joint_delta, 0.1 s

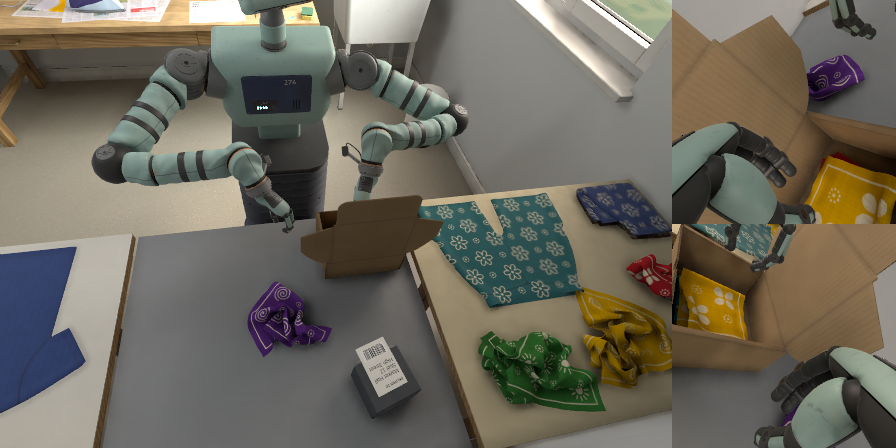R joints 72 49 -65 126 73 -80 72, 418 -16 932, 0 0 -100, 71 71 0, 25, tips 12 21 105, 18 58 106, 3 58 106. L joints 44 70 -38 139 77 -91 81, 409 195 940, 0 0 -100, -94 35 0, 28, tips 13 -19 105, 18 -59 105, 3 -59 105. Torso joints 236. Base. Camera 992 -15 1704, -58 15 -80, 17 98 6

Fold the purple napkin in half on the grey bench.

R499504501500502502496501t500500500i500500500m500500500 L506495496499502493504501t500500500i500500500m500501500 B506460520
